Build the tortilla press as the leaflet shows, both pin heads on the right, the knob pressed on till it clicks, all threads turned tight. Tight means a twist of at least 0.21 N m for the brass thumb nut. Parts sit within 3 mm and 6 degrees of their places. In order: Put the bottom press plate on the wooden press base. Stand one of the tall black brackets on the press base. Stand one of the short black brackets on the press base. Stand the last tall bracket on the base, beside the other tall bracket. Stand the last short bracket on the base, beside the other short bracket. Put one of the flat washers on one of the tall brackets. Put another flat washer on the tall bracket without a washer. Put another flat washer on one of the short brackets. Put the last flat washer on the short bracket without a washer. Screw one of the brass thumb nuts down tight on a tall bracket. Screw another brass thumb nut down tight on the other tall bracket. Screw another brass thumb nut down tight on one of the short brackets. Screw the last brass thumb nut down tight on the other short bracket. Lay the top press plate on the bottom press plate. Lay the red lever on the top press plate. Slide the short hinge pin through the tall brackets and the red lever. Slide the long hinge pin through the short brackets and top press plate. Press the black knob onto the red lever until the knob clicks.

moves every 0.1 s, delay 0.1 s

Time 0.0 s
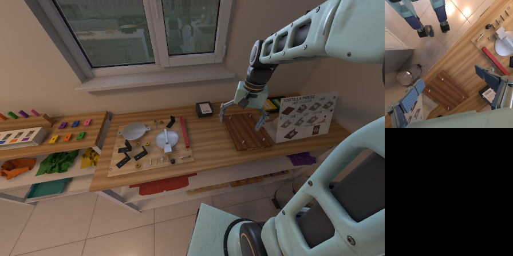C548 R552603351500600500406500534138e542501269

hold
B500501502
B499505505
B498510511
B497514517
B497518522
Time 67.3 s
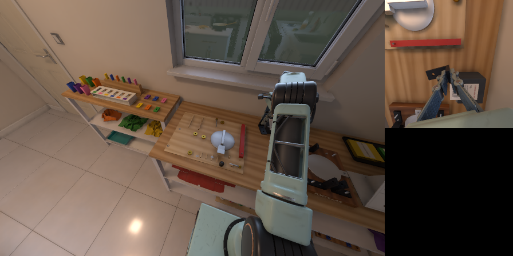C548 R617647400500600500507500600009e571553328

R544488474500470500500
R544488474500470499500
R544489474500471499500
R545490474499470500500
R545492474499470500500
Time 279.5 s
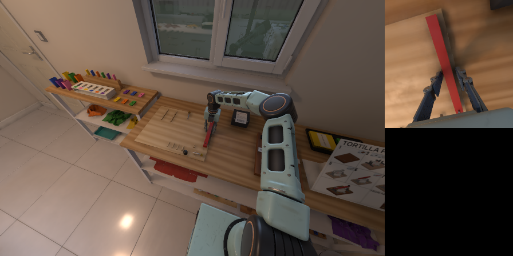C548 R534675405500600499595500469041e570569334

R500500500500500500460
hold
R500500500
hold
hold
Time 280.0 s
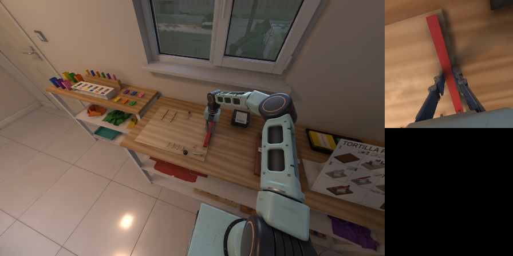C548 R534675405500600499595500469023e570569334

hold
R500491500
R500481500500502500500
R500466500500509500500e503483494
R502457498500517500500
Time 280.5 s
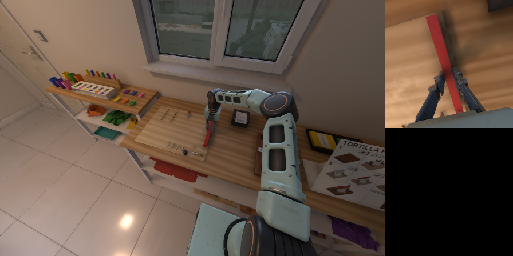C548 R534672405500600499595500468023e570567333

R514459493500527500500
R528467485500536500500
R541478480500540500500
R548486476499540501500
R550490475499541501500
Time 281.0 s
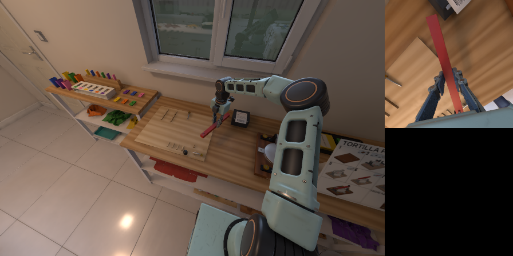C548 R545653399500600500564500423023e577551325

R550490475499540500500e521478473
R549490475499540500500
R549490475499540500500
R550490475500540499500
R550490475500540499500
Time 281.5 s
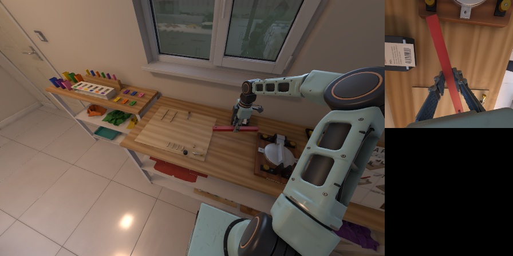C548 R572648385499600500491500400023e588538309

R550490475499541500500
R549490475499540500500
R550490475499540500500
R550489475500540500500e507491480
R550490475500540499500
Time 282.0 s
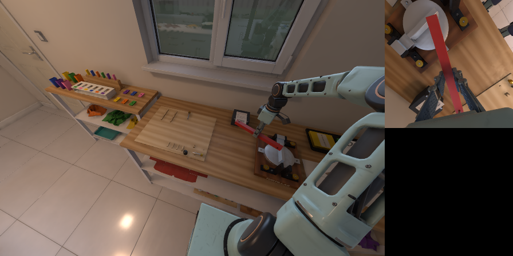C548 R599643371499600500423499436023e591529296

R549490475500539499500
R547490477500539500500
R546491477499538500500
R538499481499533500500
R526506487500527500500
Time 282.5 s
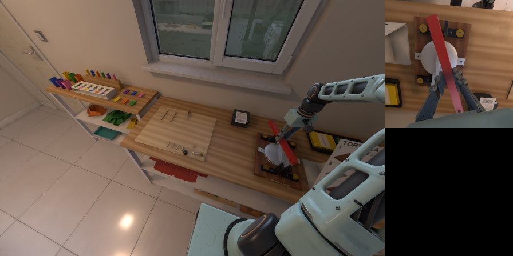C548 R626638358499600500400499507023e594525288

R513512493500519499500
R504514498500511499500
R499513501500505500500
R499509500
R499504500
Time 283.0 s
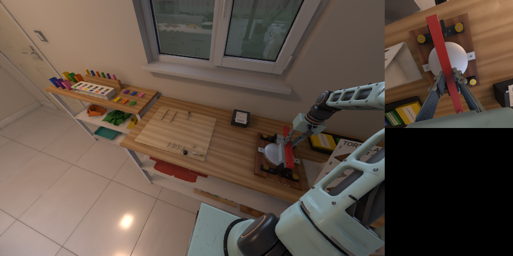C548 R633645354500600500408500538023e596528289

hold
hold
hold
R500503500
R500508499500499499500
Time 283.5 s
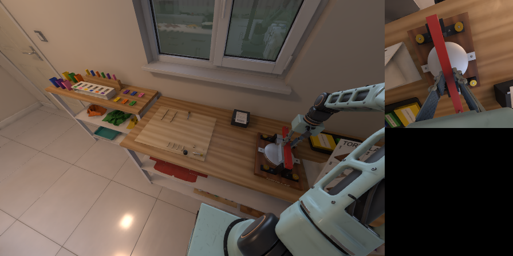C548 R633646354500600500408500538023e596528290

R500511499
R499510500
R500510500
R500509500
R500508500e506506500
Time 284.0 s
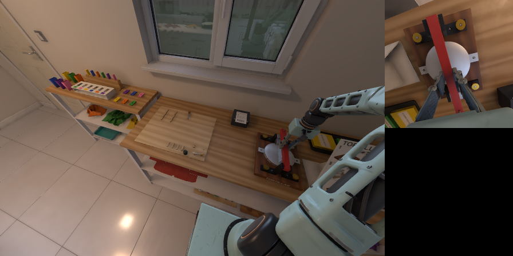C548 R633653354501600500407500537023e597531291

R500507499e505505500
R500503499
R499500500
hold
hold
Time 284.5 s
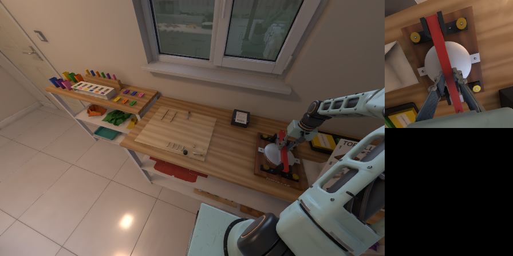C548 R633655354501600500407500537023e599532292

R500501500500500500510
hold
hold
hold
R500495500
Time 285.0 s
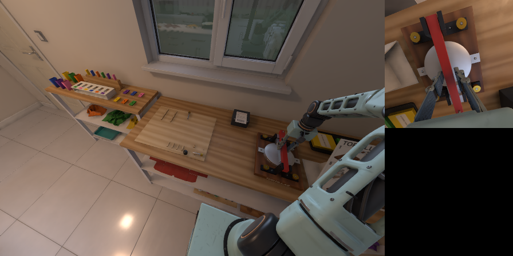C548 R632655354501600500407500537033e599532292

R500487500
R495479500500497500500
R486473500500492500500
R473476500500488500500
R461485500500484500500
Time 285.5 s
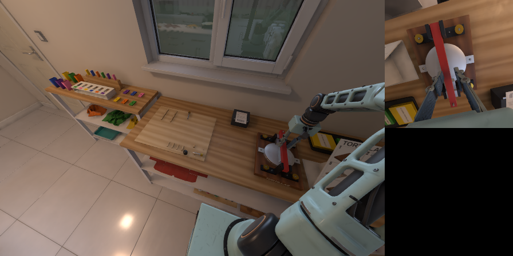C548 R628645354501600501405501530033e595528289

R453494500500482500500
R451500500499481500500
R452503500499481501500
R452505501500482501500
R452507500500482501500e491495502
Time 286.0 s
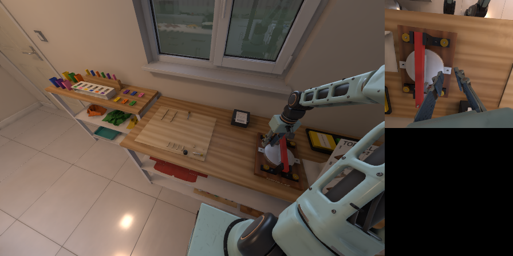C548 R606643354501600500400501499033e586519287

R452508500499482500500e492497505
R453509500499482500500
R453508500500481501500
R452508499500481501500
R452508500500482500500
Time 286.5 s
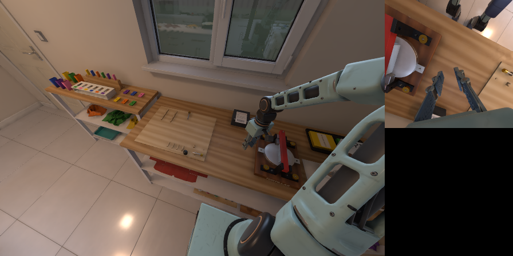C548 R577648354500600500408500461033e580518290

R452508500500482500500
R453508500500482501500
R453508500500482501500
R452508500500481500500
R452509500500481500500
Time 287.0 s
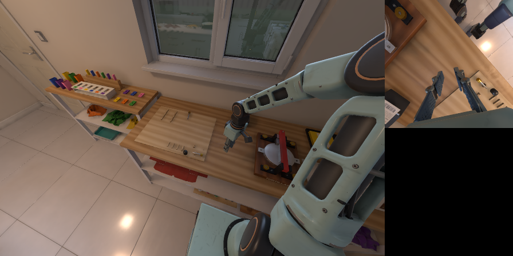C548 R550653355501600500427501432033e572518297

R453510500500482501500
R455511500500483501500e488511520
R457512500500483500500e487513520
R463513500500485500500
R471513500500488500500
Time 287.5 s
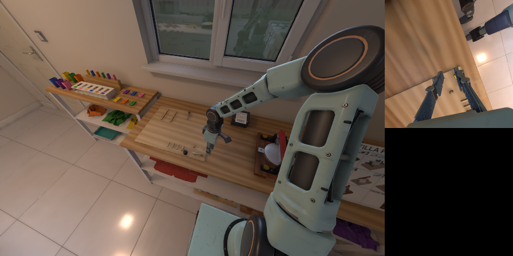C548 R526659355501600500454500411033e563523308

R480512500500491501500
R490510500500494501500
R497507500500497500500
hold
hold
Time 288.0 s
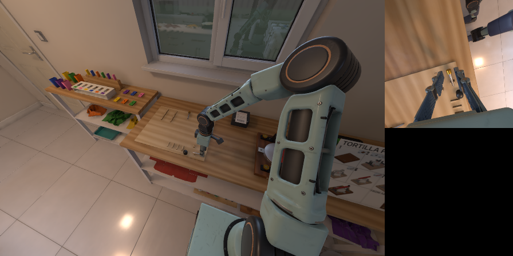C548 R518664355501600500465500406033e559528315

hold
hold
hold
R500507501500499501500
R500515502500498501500
R500517502
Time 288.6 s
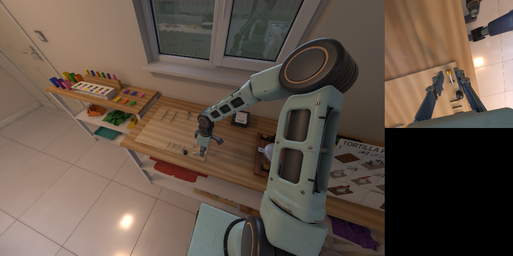C548 R518665355500600500466500406033e559529315

R500516501500499500500
R500513500
R500510500
R500505500
hold
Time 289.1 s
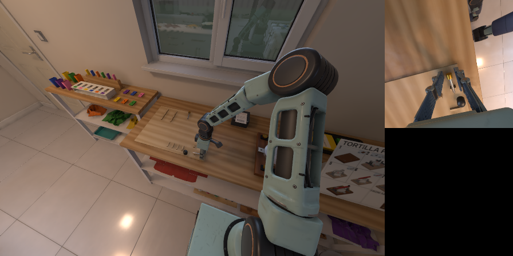C548 R518673355500600499467499405033e558533320

R500500500
R500500500500500500466
hold
hold
hold
hold
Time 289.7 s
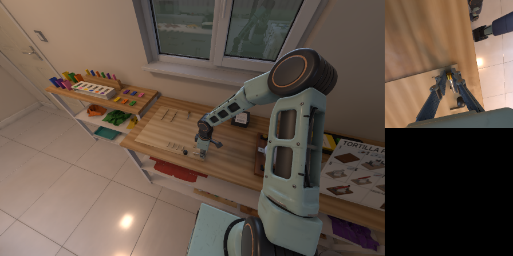C548 R518674355500600500467500405017e558534320

hold
hold
hold
R501492500
R504483499
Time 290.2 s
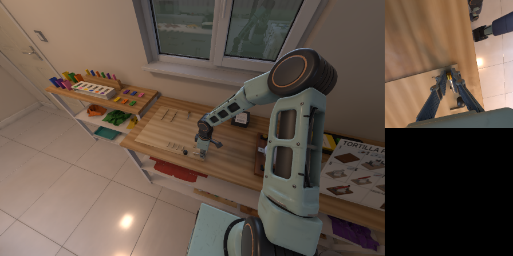C548 R518674355500600500467500405015e558534320

R515475496
R527473492
R538476488
R545480486
R549484485
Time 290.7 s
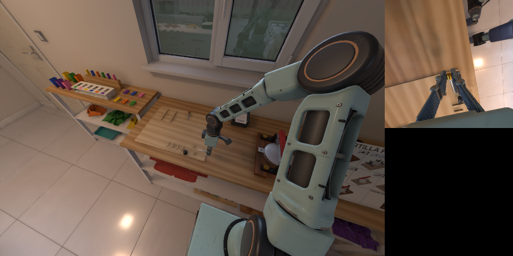C548 R529661352500600500467500405015e565524309

R551487484499501500500e526488469
R551489485e525491470
R552490485500501499500e522492469
R551491484e519493470
R551491485e517494471
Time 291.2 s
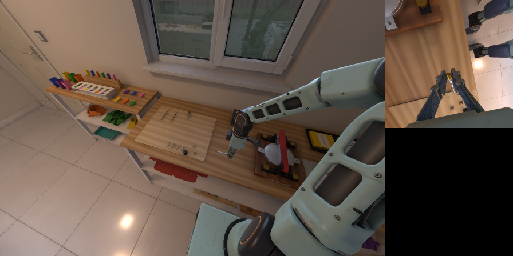C548 R554655344499600500466499406015e579518291

R551492485e515496471
R551492485
R552491484
R552491484
R552491485
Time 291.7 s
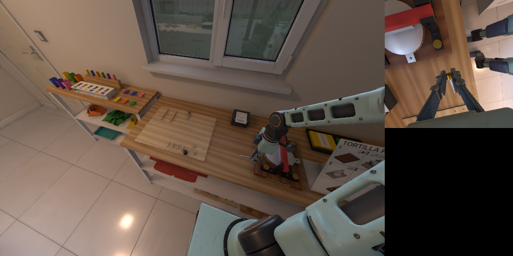C548 R585649335499600500466500406015e588515274

R550492485499501500500
R550492485
R552492485
R552493484e515508481
R551496484500501499500e517510483
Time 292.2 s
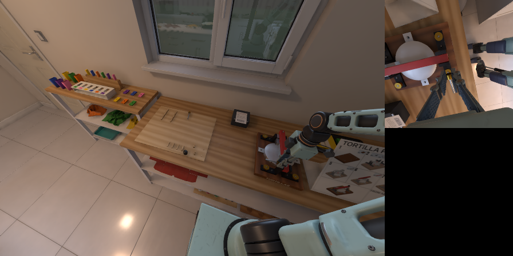C548 R613645326498600500465499406015e595518262

R551500485e517513486
R549504486
R540511488
R530516491
R517518496
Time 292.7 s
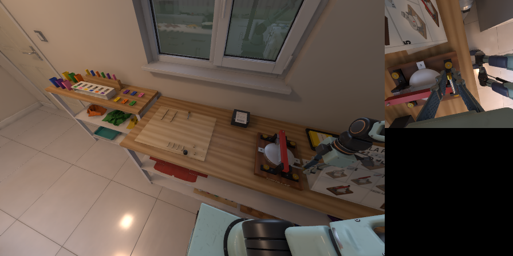C548 R639646317498600500465499406015e605525255

R507517499
R501513500
R500510499
hold
R499501500
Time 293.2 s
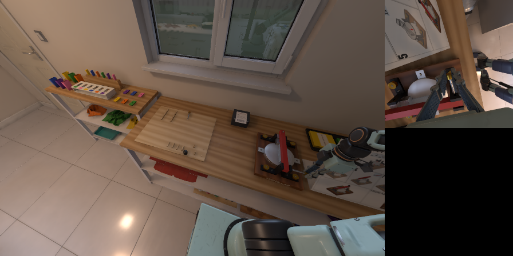C548 R644654316499600500465499406015e610530256

hold
hold
hold
R496500501500501500500
R492500503
R490500504
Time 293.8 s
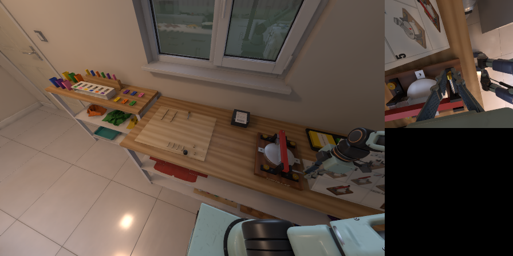C548 R643655316499600500464499407015e610530257

R490500504
R490500503
R490500503
R490500504
R490500504
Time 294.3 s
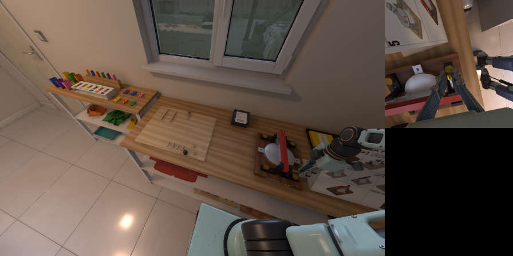C548 R638655318499600500464499407015e608528258

R490499504
R490500504
R490500504
R490500503
R491500503
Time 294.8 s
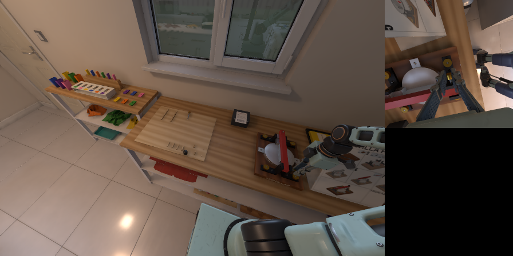C548 R632655320499600500464499407015e606527260

R493500503
R496500502
hold
hold
R499500500500500500510
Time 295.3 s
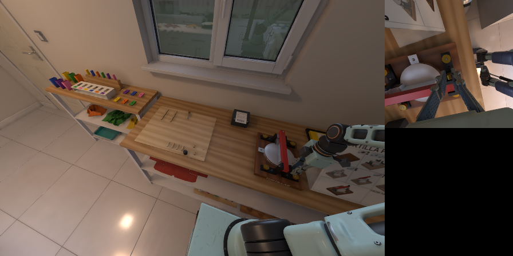C548 R629655322499600500464499407015e605526262

hold
hold
hold
R500495500
R500487500
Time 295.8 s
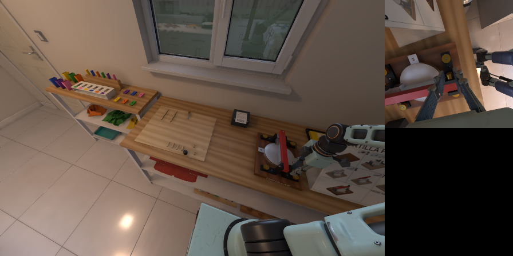C548 R629655322500600500464499407026e605526262

R496478505500496499500e493492494
R489471514500488499500e491490496
R478473527500480500506
R469483537500475499500
R466497542500473499500
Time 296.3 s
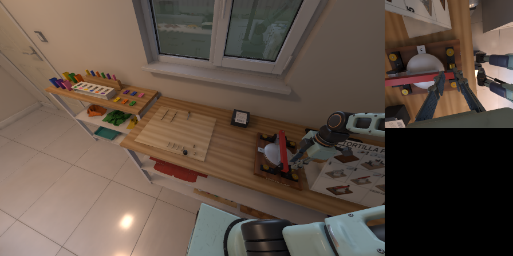C548 R625643328501600500480500402027e601522261

R466503544500472499500
R465506544500472499500
R464509544500472499500
R466510543501472499500
R466509543501472500500e504522533
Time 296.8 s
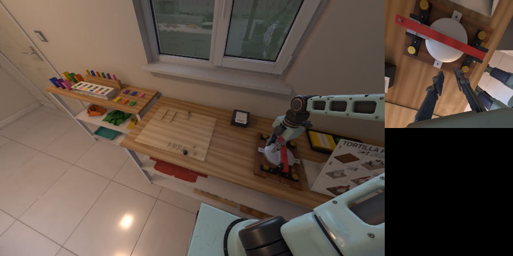C548 R608644349503600500527499404032e602528277

R465509543501472500500e502523534
R465509543502473499500e498523535
R466509543502473499500
R466510543502472500500
R466512543502473500500
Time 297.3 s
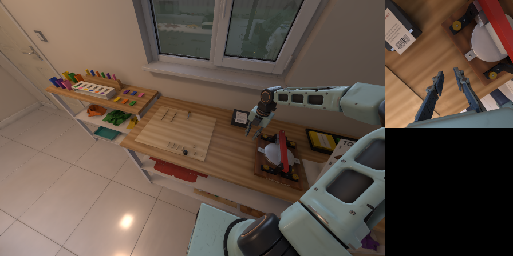C548 R589649373503600502572499431032e602540297

R467513540502474499500
R472514534502477499500
R478515528502481500500
R486513519501486500500
R493511510501491500500
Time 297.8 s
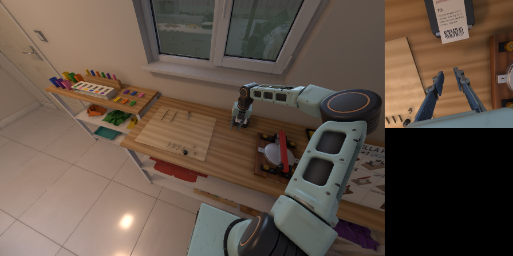C548 R572656394502600505596500472032e595554315

R498507504501495500500
R499504500
hold
hold
R501499500
